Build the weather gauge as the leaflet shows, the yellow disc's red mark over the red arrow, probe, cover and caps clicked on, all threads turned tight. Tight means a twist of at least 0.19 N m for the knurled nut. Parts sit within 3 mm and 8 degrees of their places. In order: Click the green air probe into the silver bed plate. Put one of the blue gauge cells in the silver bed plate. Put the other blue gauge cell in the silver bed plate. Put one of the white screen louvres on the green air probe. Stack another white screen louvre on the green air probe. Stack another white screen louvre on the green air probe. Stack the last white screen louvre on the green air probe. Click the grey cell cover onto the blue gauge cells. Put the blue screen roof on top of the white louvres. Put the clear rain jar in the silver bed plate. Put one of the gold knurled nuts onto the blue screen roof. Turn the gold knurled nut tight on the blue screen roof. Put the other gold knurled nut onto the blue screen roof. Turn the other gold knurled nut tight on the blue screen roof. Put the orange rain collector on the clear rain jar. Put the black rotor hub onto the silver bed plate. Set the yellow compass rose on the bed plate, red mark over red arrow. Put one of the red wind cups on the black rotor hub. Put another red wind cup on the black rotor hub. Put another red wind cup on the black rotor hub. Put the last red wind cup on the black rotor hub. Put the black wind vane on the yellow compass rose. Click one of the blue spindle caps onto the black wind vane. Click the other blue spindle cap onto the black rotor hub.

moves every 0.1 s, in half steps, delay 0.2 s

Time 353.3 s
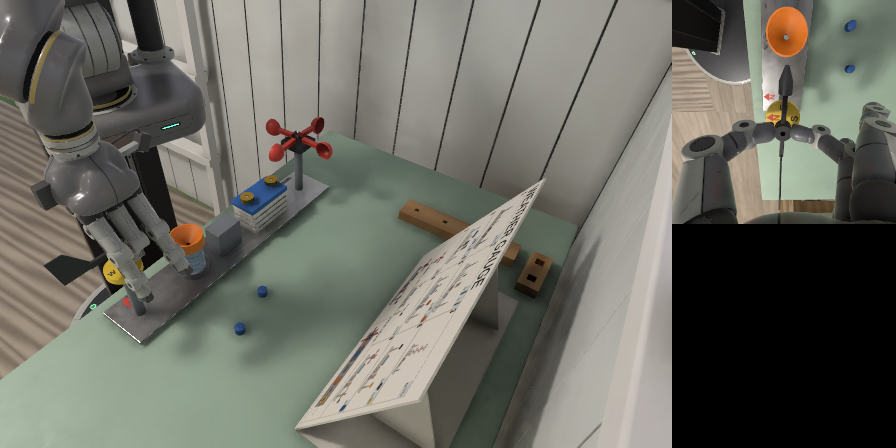C544 R421627368502600500582498442016t500478657i530608670m500517659r470595676e397486433

hold
R500500500498498498500
R501504496497498495500
R499508496
R499508496
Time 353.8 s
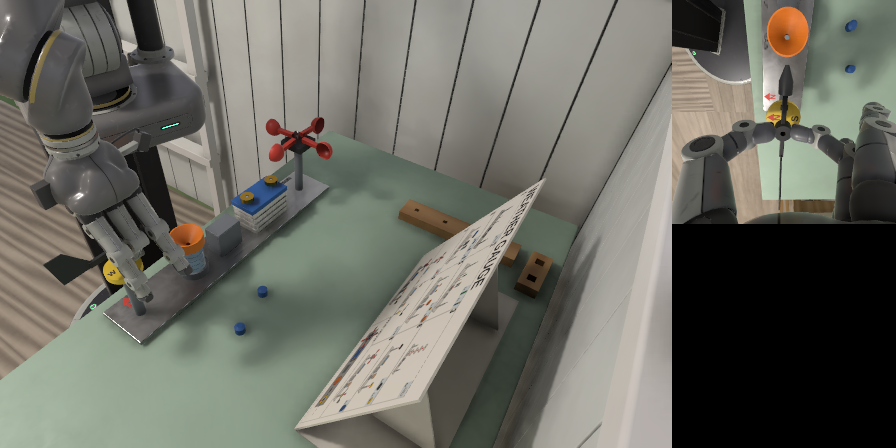C544 R421627368503600499582497443016t500478657i530608670m500517659r470595676e397486433

R498508498
R500508500
hold
hold
hold
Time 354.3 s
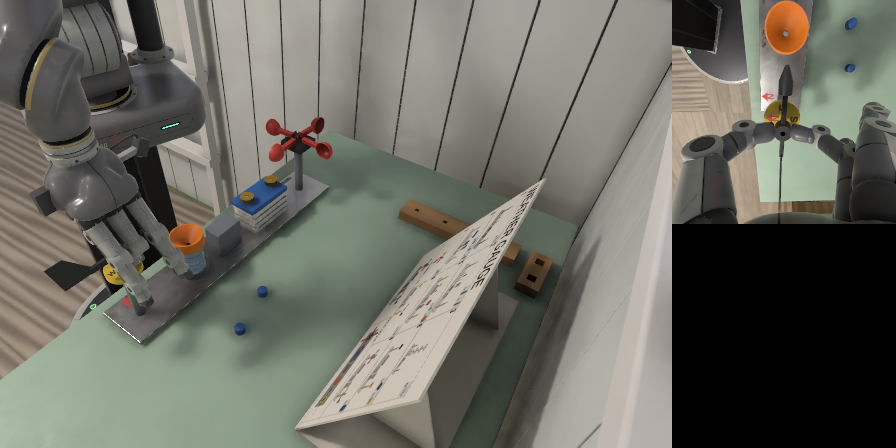C544 R421629368504600499582496443016t500478657i530608670m500517659r470595676e398486431

R500502500
R500508500
R500510500
R500510500
R500510500
